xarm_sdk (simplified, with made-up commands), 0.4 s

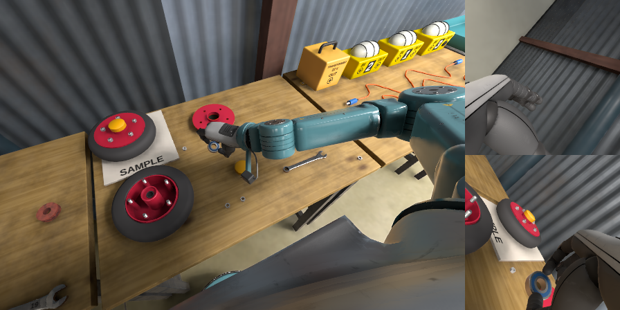R 470 -128 102, 39 11 -92, 74 55 38, 18, tips 17 23 107, 17 67 108, 7 45 63. L 434 438 631, 100 -9 2, -8 -96 -26, 96, tips 15 12 123, 21 -106 124, 4 -106 125. Base. Head -25 54. Camera 134 -31 534, 53 -25 -81, -42 -91 0
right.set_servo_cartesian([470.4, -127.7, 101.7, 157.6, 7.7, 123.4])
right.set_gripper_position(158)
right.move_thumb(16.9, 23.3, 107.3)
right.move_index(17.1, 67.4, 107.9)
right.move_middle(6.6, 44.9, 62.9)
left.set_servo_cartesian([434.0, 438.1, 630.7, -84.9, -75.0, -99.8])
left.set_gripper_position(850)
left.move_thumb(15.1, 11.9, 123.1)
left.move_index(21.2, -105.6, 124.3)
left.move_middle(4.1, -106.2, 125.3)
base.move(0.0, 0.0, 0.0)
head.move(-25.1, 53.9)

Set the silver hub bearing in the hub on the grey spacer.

right.set_servo_cartesian([448.3, -34.4, 100.1, 169.9, 3.6, 124.6])
right.set_gripper_position(22)
right.move_thumb(17.2, 34.9, 102.3)
right.move_index(19.7, 53.5, 102.1)
right.move_middle(6.6, 45.0, 62.9)
left.set_servo_cartesian([434.0, 438.2, 631.0, -84.8, -75.0, -100.0])
base.move(0.0, -0.2, 0.0)
